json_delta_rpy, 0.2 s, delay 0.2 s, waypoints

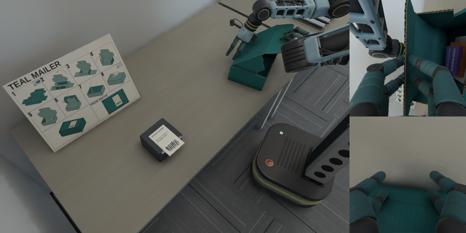R 538 -15 826, 29 22 -93, 12 -97 -20, 75, tips 19 -45 131, 19 46 131, -19 46 131, -19 -46 131. L 344 -34 962, 97 -19 -16, -16 -2 -99, 0, tips 19 7 129, 19 -6 130, -19 -5 130, -19 8 130. Base. Camera 295 946 1619, 30 -50 -81, -86 -51 -1

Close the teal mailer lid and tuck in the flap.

{"right": {"position": {"x": -0.8, "y": 0.2, "z": -0.3}, "rotation": {"roll": -0.3, "pitch": -0.1, "yaw": 0.5}, "thumb": {"thumb_x": 0.0, "thumb_y": 1.3, "thumb_z": 0.0}, "index": {"index_x": 0.0, "index_y": -0.3, "index_z": 0.0}, "middle": {"middle_x": 0.0, "middle_y": -0.6, "middle_z": 0.0}, "ring": {"ring_x": 0.0, "ring_y": -0.9, "ring_z": 0.7}}, "left": {"position": {"x": 5.0, "y": 1.2, "z": -13.6}, "rotation": {"roll": 1.5, "pitch": -11.3, "yaw": -0.1}, "thumb": {"thumb_x": -0.1, "thumb_y": -11.2, "thumb_z": -5.1}, "index": {"index_x": 0.0, "index_y": 24.4, "index_z": -15.0}, "middle": {"middle_x": 0.0, "middle_y": 24.4, "middle_z": -16.1}, "ring": {"ring_x": 0.0, "ring_y": -25.6, "ring_z": -14.7}}, "base": {"forward": 0.0, "left": -0.2, "turn_left": 0.0}}
